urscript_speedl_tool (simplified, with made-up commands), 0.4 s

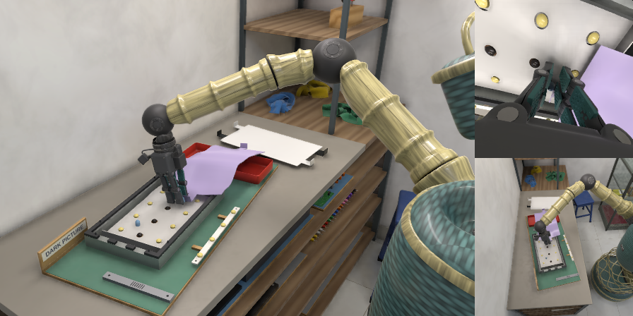R -163 691 1102, 18 98 -7, 41 -1 91, 14. Camera 741, 1 46 89, 100 -1 0

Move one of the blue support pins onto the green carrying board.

speedl(in_tool([-0.007, -0.003, -0.019, 0.00, 0.14, -0.01]), a=5)
rq_move(255)
